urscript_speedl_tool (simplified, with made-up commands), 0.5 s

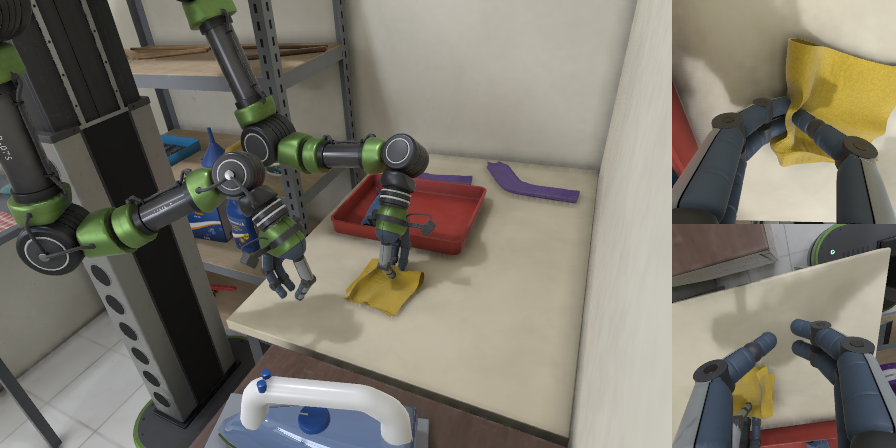R -139 531 639, 0 100 0, -81 0 59, 13, tips 0 -16 146, 12 15 147, -12 15 147. L 60 591 755, 0 100 0, -52 0 -86, 1, tips 0 16 144, 12 -2 146, -12 -2 146. Base. Camera 592, -6 53 85, 99 11 0

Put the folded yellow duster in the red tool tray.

right: speedl(in_tool([0.000, 0.000, 0.000, 0.00, 0.00, 0.00]), a=5)
right: rq_move(227)
right: set_thumb([0.000, 0.000, 0.000])
right: set_index([0.000, 0.000, 0.000])
right: set_middle([0.000, 0.000, 0.000])
left: speedl(in_tool([-0.003, -0.059, -0.096, -0.10, 0.00, -0.13]), a=5)
left: rq_move(255)
left: set_thumb([0.000, 0.000, 0.000])
left: set_index([0.000, -0.001, 0.002])
left: set_middle([0.000, 0.000, 0.000])
set_base([0.000, 0.000, 0.000])
